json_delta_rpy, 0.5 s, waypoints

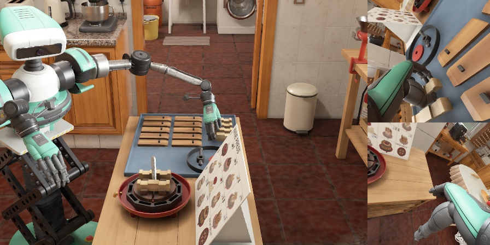R 515 -303 270, 0 0 -100, 100 0 0, 96, tips 15 -12 123, 21 106 124, 4 106 125, -13 107 122, -28 104 102. L 538 543 34, 20 14 -97, -56 83 0, 30, tips 15 -25 124, 23 -69 125, 7 -70 126, -10 -40 66, -22 -39 59. Base. Camera 1516 -970 1030, -53 71 -46, 80 60 0

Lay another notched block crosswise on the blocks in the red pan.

{"right": {"position": {"x": 0.1, "y": 0.0, "z": -0.1}, "thumb": {"thumb_x": -0.1, "thumb_y": 0.1, "thumb_z": 0.0}, "index": {"index_x": 0.1, "index_y": -0.1, "index_z": 0.0}, "middle": {"middle_x": 0.0, "middle_y": -0.1, "middle_z": 0.0}, "ring": {"ring_x": 0.0, "ring_y": -0.1, "ring_z": 0.0}, "little": {"little_x": 0.0, "little_y": -0.1, "little_z": 0.1}}, "left": {"position": {"x": 0.0, "y": 0.1, "z": -0.1}, "grip": 0.21, "thumb": {"thumb_x": 0.0, "thumb_y": -4.0, "thumb_z": 0.0}, "index": {"index_x": 0.0, "index_y": 7.3, "index_z": 0.1}, "middle": {"middle_x": 0.0, "middle_y": 5.0, "middle_z": -0.3}, "ring": {"ring_x": 0.0, "ring_y": 0.0, "ring_z": -0.3}, "little": {"little_x": 0.8, "little_y": -0.1, "little_z": -0.8}}, "base": {"forward": 0.1, "left": -0.1, "turn_left": 0.0}}
